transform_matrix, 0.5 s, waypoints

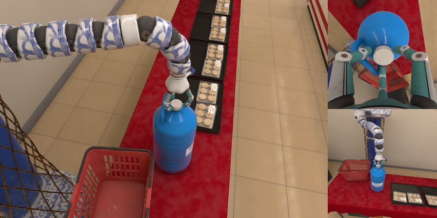R 807 214 417, 0 0 -100, 51 -86 0, 58, tips 0 -36 146, 33 19 147, -31 19 146. Camera 910 -528 1194, -14 66 -74, 97 22 2
matrix: 0.858 0.514 -0.004 0.807 0.514 -0.858 0.001 0.214 -0.003 -0.003 -1.000 0.417; gripper: 0.058; thumb: 0.000 -0.036 0.146; index: 0.033 0.019 0.147; middle: -0.031 0.019 0.146

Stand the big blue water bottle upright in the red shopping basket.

matrix: 0.858 0.513 -0.004 0.806 0.513 -0.858 0.001 0.214 -0.003 -0.003 -1.000 0.444; thumb: 0.000 -0.037 0.146; index: 0.032 0.018 0.147; middle: -0.032 0.019 0.146
